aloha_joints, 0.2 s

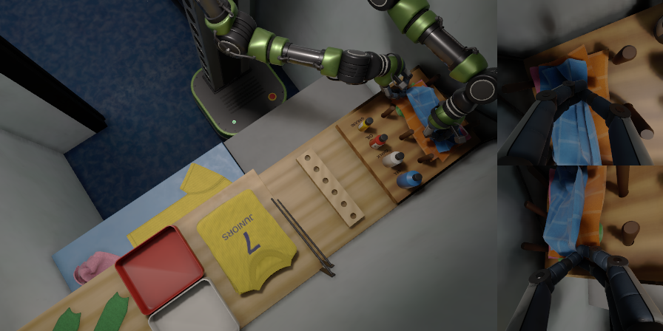R joints -34 21 83 46 -46 100, 620 216 403, 53 38 -76, 6 -91 -41, 0, tips 0 -7 146, 12 4 147, -12 4 148. L joints 2 52 44 28 -95 63, 794 219 403, 32 16 -93, -34 -90 -27, 0, tips 0 4 145, 12 1 146, -12 -5 147. Torso joints 815. Base. Camera 700 -405 1376, -16 10 -98, 57 82 0
[0.040, 0.902, 0.776, 0.480, -1.654, 1.097, 0.00, 0.000, 0.004, 0.145, 0.012, 0.001, 0.146, -0.012, -0.005, 0.147, -0.596, 0.363, 1.450, 0.810, -0.800, 1.748, 0.00, 0.000, -0.007, 0.146, 0.012, 0.004, 0.147, -0.012, 0.004, 0.148, 0.815, 0.000, 0.000, 0.000]

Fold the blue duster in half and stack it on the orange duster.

[0.039, 0.913, 0.740, 0.494, -1.623, 1.127, 0.00, 0.000, -0.016, 0.133, 0.012, 0.015, 0.138, -0.012, 0.012, 0.138, -0.598, 0.359, 1.453, 0.781, -0.804, 1.767, 0.00, 0.000, 0.017, 0.133, 0.012, -0.013, 0.138, -0.012, -0.016, 0.137, 0.815, 0.000, 0.000, 0.000]
